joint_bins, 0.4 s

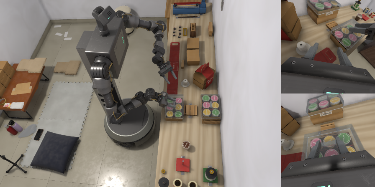R joints 4 22 -36 117 24 -59 -166, 536 -196 924, 82 8 -57, 10 -100 1, 49. L joints 51 31 -94 115 0 -51 -113, 496 11 944, 61 -54 -57, -66 -75 0, 63. Torso joints 847. Camera 673 -1147 2461, -22 54 -81, 97 20 -13

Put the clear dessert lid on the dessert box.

134 135 127 123 107 124 154 99 128 128 128 128 128 128 128 146 128
